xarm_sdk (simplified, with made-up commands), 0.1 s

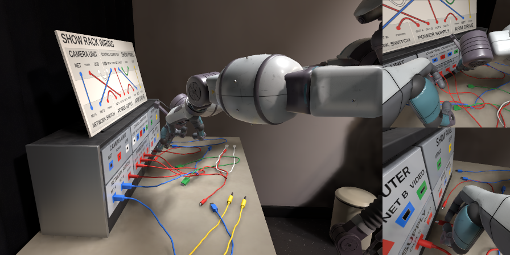R 931 -84 880, 46 19 -87, 1 -98 -21, 0, tips 24 43 134, 27 68 136, 9 56 78. L 783 117 1008, -16 -44 -88, -94 35 -1, 21, tips 24 -30 133, 25 -87 135, 9 -55 93. Base. Camera 698 960 1275, 8 -96 -26, -100 -8 -1
right.set_servo_cartesian([930.6, -84.0, 880.0, -166.1, -26.8, -5.9])
right.set_gripper_position(0)
right.move_thumb(23.9, 43.1, 133.6)
right.move_index(27.3, 68.2, 135.7)
right.move_middle(8.7, 55.6, 78.1)
left.set_servo_cartesian([782.7, 116.8, 1007.7, -179.6, -28.1, -110.5])
left.set_gripper_position(151)
left.move_thumb(24.0, -29.5, 133.3)
left.move_index(25.2, -87.5, 135.4)
left.move_middle(8.7, -54.7, 93.1)
base.move(0.0, 0.0, 0.0)

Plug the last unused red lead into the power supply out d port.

right.set_servo_cartesian([930.7, -84.0, 879.9, -166.1, -26.8, -5.9])
right.move_thumb(24.4, 47.9, 131.7)
right.move_index(28.3, 63.3, 132.6)
right.move_middle(8.7, 55.7, 78.0)
left.set_servo_cartesian([782.8, 116.9, 1007.5, -179.7, -28.1, -110.4])
left.set_gripper_position(153)
left.move_thumb(24.0, -29.3, 133.3)
left.move_index(25.2, -87.0, 135.4)
left.move_middle(8.8, -53.9, 92.9)
